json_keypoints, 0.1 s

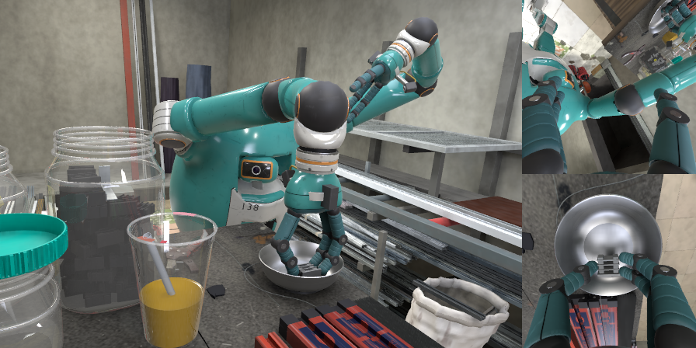R 612 -195 36, 0 0 -100, 0 100 0, 29, tips 0 -24 145, 12 22 147, -12 22 146. L 360 81 267, -9 -72 -69, 71 -53 46, 126, tips 0 75 145, 12 -74 147, -12 -74 147. Camera 1052 -537 300, -84 48 -23, 48 87 6
{"right": {"points": [612.4, -195.6, 155.5, 612.4, -219.8, 35.4, 612.6, -170.5, 35.6], "thumb": [0.0, -24.3, 145.0], "index": [11.5, 22.3, 146.7], "middle": [-11.5, 22.0, 146.4]}, "left": {"points": [371.0, 166.8, 350.4, 411.7, 41.9, 300.8, 308.0, 120.0, 233.9], "thumb": [0.0, 75.1, 145.4], "index": [11.5, -74.1, 146.5], "middle": [-11.5, -74.1, 146.5]}}

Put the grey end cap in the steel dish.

{"right": {"points": [613.2, -196.7, 148.5, 613.2, -213.4, 28.5, 613.4, -179.1, 28.6], "thumb": [0.0, -13.6, 142.0], "index": [11.5, 13.4, 144.4], "middle": [-11.5, 14.6, 143.8]}, "left": {"points": [370.9, 167.0, 350.3, 411.7, 42.0, 300.7, 307.9, 120.1, 233.8]}}
